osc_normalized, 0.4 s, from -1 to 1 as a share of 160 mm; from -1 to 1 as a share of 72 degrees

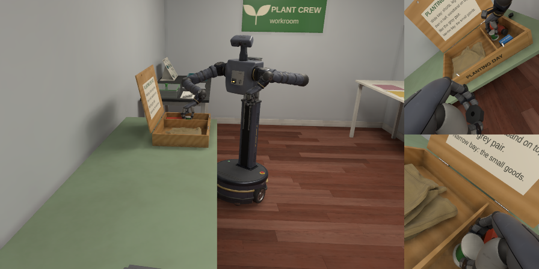R 602 -108 875, 21 11 -97, 84 -54 12, 33, tips 15 23 125, 23 70 125, 6 71 125, -10 43 56, -22 42 51. L 441 351 1042, 0 0 -100, -71 70 0, 25, tips 16 -26 124, 23 -66 125, 6 -66 125, -10 -43 56, -22 -42 51. Base. Camera 2333 1562 1588, -71 -62 -33, -66 75 2

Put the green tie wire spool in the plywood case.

[0.002, 0.000, -0.141, 0.000, 0.000, 0.000, 0.62, 0.000, 0.000, 0.000, 0.000, 0.000, 0.000, 0.000, 0.000, 0.000, 0.000, 0.000, 0.000, 0.000, 0.000, 0.000, 0.000, 0.000, 0.000, 0.000, 0.000, 0.000, 0.78, 0.000, 0.000, 0.000, 0.000, 0.000, 0.000, 0.000, 0.000, 0.000, 0.000, 0.000, 0.000, 0.000, 0.000, 0.000, 0.000, 0.000, 0.000]
